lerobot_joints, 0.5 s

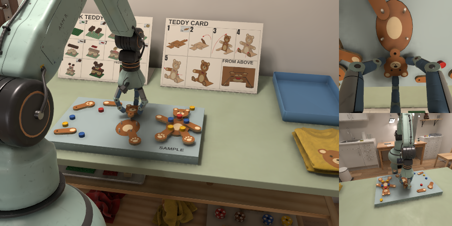R joints 11 42 93 2 37 -68, 510 -106 68, -1 0 -100, 57 82 -1, 52, tips 0 -33 146, 29 17 147, -30 17 146. Torso joints 275. Base. Camera -500 -330 657, 86 8 -51, 10 -99 1
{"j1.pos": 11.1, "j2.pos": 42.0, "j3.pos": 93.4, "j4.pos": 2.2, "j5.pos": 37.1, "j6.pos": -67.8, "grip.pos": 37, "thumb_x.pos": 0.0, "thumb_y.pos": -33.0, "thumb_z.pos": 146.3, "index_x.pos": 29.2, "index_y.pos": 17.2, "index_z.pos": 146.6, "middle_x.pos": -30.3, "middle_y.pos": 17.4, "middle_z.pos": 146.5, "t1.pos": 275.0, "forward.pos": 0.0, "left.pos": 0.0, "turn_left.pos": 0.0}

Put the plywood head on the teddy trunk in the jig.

{"j1.pos": 11.3, "j2.pos": 43.4, "j3.pos": 93.4, "j4.pos": 2.9, "j5.pos": 35.8, "j6.pos": -68.1, "grip.pos": 26, "thumb_x.pos": 0.0, "thumb_y.pos": -30.4, "thumb_z.pos": 145.6, "index_x.pos": 25.6, "index_y.pos": 14.4, "index_z.pos": 145.8, "middle_x.pos": -26.9, "middle_y.pos": 15.5, "middle_z.pos": 145.8, "t1.pos": 275.0, "forward.pos": -0.2, "left.pos": 0.2, "turn_left.pos": 0.0}
